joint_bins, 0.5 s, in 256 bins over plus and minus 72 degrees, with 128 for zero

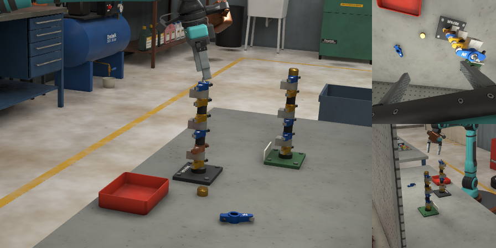R joints -49 -5 92 -2 78 6, 463 445 326, 19 16 -97, -68 74 -1, 106. Camera 1331 -882 615, -55 79 -26, 82 58 5

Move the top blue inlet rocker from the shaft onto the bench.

96 119 150 66 98 218 245
